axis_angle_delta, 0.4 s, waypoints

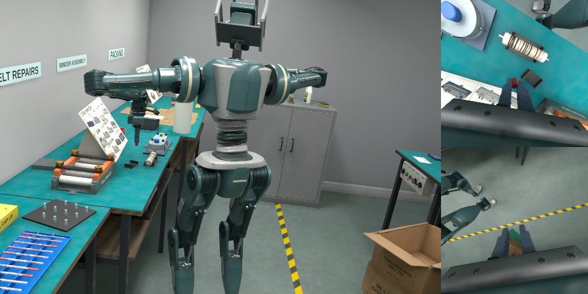R 339 -299 245, 0 0 -100, 87 -50 0, 22. L 299 322 106, -1 0 -100, -97 23 0, 12. Base. Camera -1367 730 644, 85 -43 -30, -42 -90 12

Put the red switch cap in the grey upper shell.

right position: 0.0 0.0 0.0
left position: 11.9 -9.5 1.3; rotation: -0.01 -0.05 -1.00 6.4; gripper: 0.8
base: 0.0 0.0 0.0
